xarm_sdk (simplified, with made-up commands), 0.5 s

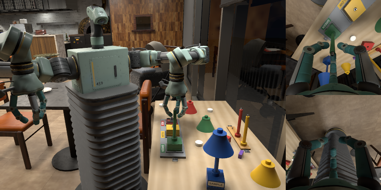R 354 -380 288, 0 0 -100, -99 -13 0, 33, tips 0 -25 147, 21 13 147, -21 12 147. L 456 152 194, 0 0 -100, -55 83 0, 26, tips 0 21 146, 18 -10 147, -18 -11 146. Base. Camera 1052 -424 559, -78 53 -32, 57 82 -3
right.set_servo_cartesian([354.3, -380.2, 288.3, -179.9, 0.0, -82.7])
right.set_gripper_position(200)
right.move_thumb(0.0, -24.7, 146.6)
right.move_index(21.5, 12.6, 146.6)
right.move_middle(-21.0, 12.4, 146.7)
left.set_servo_cartesian([456.4, 151.7, 193.8, 179.7, -0.1, -146.6])
left.set_gripper_position(155)
left.move_thumb(0.0, 21.0, 146.1)
left.move_index(18.5, -10.4, 147.2)
left.move_middle(-17.8, -10.6, 146.2)
base.move(0.0, 0.0, 0.0)

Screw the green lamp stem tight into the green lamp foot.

right.set_servo_cartesian([354.3, -380.3, 288.2, -180.0, 0.0, -82.7])
right.set_gripper_position(199)
right.move_thumb(0.0, -25.4, 146.7)
right.move_index(21.4, 12.5, 146.6)
left.set_servo_cartesian([455.9, 152.3, 193.6, 179.7, -0.1, -146.7])
left.set_gripper_position(49)
left.move_thumb(0.0, 12.5, 146.1)
left.move_index(10.5, -6.4, 144.8)
left.move_middle(-9.1, -5.1, 144.4)
base.move(0.2, -0.1, 0.0)
